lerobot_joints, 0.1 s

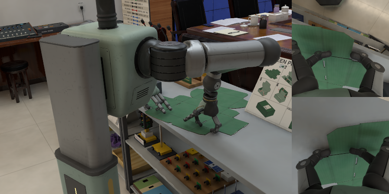R joints 87 33 -112 105 -61 -6 75, 473 -115 6, 1 13 -99, 8 99 13, 45, tips 0 -33 130, 23 103 129, 0 29 130, -23 103 129. L joints 90 44 -116 101 -59 0 51, 502 219 6, -1 -13 -99, 8 99 -14, 45, tips 0 33 131, 23 -103 129, 0 -29 130, -23 -103 129. Torso joints 734. Base. Camera -689 -826 738, 68 62 -38, 65 -75 -7
{"right_j1.pos": 87.2, "right_j2.pos": 33.0, "right_j3.pos": -111.6, "right_j4.pos": 105.4, "right_j5.pos": -60.7, "right_j6.pos": -6.5, "right_j7.pos": 75.0, "right_grip.pos": 36, "right_thumb_x.pos": 0.0, "right_thumb_y.pos": -33.1, "right_thumb_z.pos": 130.2, "right_index_x.pos": 23.0, "right_index_y.pos": 102.9, "right_index_z.pos": 128.8, "right_middle_x.pos": 0.0, "right_middle_y.pos": 29.4, "right_middle_z.pos": 130.4, "right_ring_x.pos": -23.0, "right_ring_y.pos": 102.9, "right_ring_z.pos": 128.8, "left_j1.pos": 90.4, "left_j2.pos": 44.2, "left_j3.pos": -115.7, "left_j4.pos": 100.9, "left_j5.pos": -58.7, "left_j6.pos": 0.3, "left_j7.pos": 50.8, "left_grip.pos": 35, "left_thumb_x.pos": 0.0, "left_thumb_y.pos": 33.5, "left_thumb_z.pos": 130.5, "left_index_x.pos": 23.0, "left_index_y.pos": -103.0, "left_index_z.pos": 128.8, "left_middle_x.pos": 0.0, "left_middle_y.pos": -28.9, "left_middle_z.pos": 130.2, "left_ring_x.pos": -23.0, "left_ring_y.pos": -103.0, "left_ring_z.pos": 128.8, "t1.pos": 733.8, "forward.pos": 0.0, "left.pos": 0.0, "turn_left.pos": 0.0}

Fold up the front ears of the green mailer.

{"right_j1.pos": 87.0, "right_j2.pos": 33.5, "right_j3.pos": -111.5, "right_j4.pos": 105.6, "right_j5.pos": -60.3, "right_j6.pos": -6.5, "right_j7.pos": 74.6, "right_grip.pos": 34, "right_thumb_x.pos": 0.0, "right_thumb_y.pos": -31.5, "right_thumb_z.pos": 130.3, "right_index_x.pos": 23.0, "right_index_y.pos": 102.3, "right_index_z.pos": 128.9, "right_middle_x.pos": 0.0, "right_middle_y.pos": 28.8, "right_middle_z.pos": 130.6, "right_ring_x.pos": -23.0, "right_ring_y.pos": 102.3, "right_ring_z.pos": 128.9, "left_j1.pos": 90.3, "left_j2.pos": 44.6, "left_j3.pos": -115.6, "left_j4.pos": 100.6, "left_j5.pos": -58.5, "left_j6.pos": 0.6, "left_j7.pos": 50.1, "left_grip.pos": 33, "left_thumb_x.pos": 0.0, "left_thumb_y.pos": 30.5, "left_thumb_z.pos": 129.5, "left_index_x.pos": 23.0, "left_index_y.pos": -102.4, "left_index_z.pos": 128.9, "left_middle_x.pos": 0.0, "left_middle_y.pos": -29.3, "left_middle_z.pos": 130.8, "left_ring_x.pos": -23.0, "left_ring_y.pos": -102.4, "left_ring_z.pos": 128.9, "t1.pos": 733.5, "forward.pos": 0.0, "left.pos": -0.1, "turn_left.pos": 0.0}
